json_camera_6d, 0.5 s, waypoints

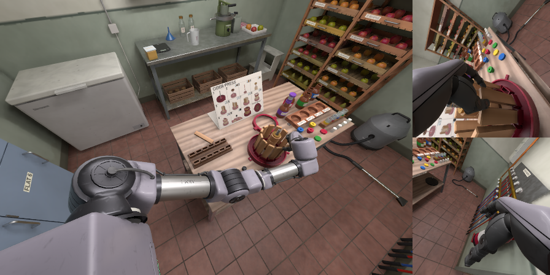R 427 471 14, 0 59 81, 91 -34 24, 96, tips 15 -12 123, 26 105 124, 5 106 125, -16 106 122, -40 102 103. L 429 47 732, -14 28 95, -78 55 -28, 14, tips 14 -25 124, 22 -64 125, 5 -45 63, -12 -43 56, -28 -40 51. Base. Head 65 54. Camera 789, 0 -59 -81
{"right": {"position": [0.427, 0.471, 0.014], "rotation": [-0.415, -0.738, 0.532, 0.910, -0.337, 0.243], "gripper": 0.096, "thumb": [0.015, -0.012, 0.123], "index": [0.026, 0.105, 0.124], "middle": [0.005, 0.106, 0.125], "ring": [-0.016, 0.106, 0.122], "little": [-0.040, 0.102, 0.103]}, "left": {"position": [0.429, 0.047, 0.732], "rotation": [0.605, 0.784, -0.139, -0.783, 0.555, -0.281], "gripper": 0.014, "thumb": [0.014, -0.025, 0.124], "index": [0.022, -0.064, 0.125], "middle": [0.005, -0.045, 0.063], "ring": [-0.012, -0.043, 0.056], "little": [-0.028, -0.040, 0.051]}, "base": [0.000, 0.000, 0.000], "head": [1.142, 0.946]}

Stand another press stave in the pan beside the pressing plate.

{"right": {"position": [0.427, 0.471, 0.014], "rotation": [-0.415, -0.738, 0.532, 0.910, -0.337, 0.243], "gripper": 0.096, "thumb": [0.015, -0.012, 0.123], "index": [0.026, 0.105, 0.124], "middle": [0.005, 0.106, 0.125], "ring": [-0.016, 0.106, 0.122], "little": [-0.040, 0.102, 0.103]}, "left": {"position": [0.429, 0.047, 0.732], "rotation": [0.605, 0.784, -0.138, -0.783, 0.555, -0.281], "gripper": 0.016, "thumb": [0.014, -0.023, 0.124], "index": [0.022, -0.065, 0.125], "middle": [0.005, -0.045, 0.063], "ring": [-0.012, -0.043, 0.057], "little": [-0.028, -0.040, 0.051]}, "base": [0.000, 0.000, 0.000], "head": [1.142, 0.946]}
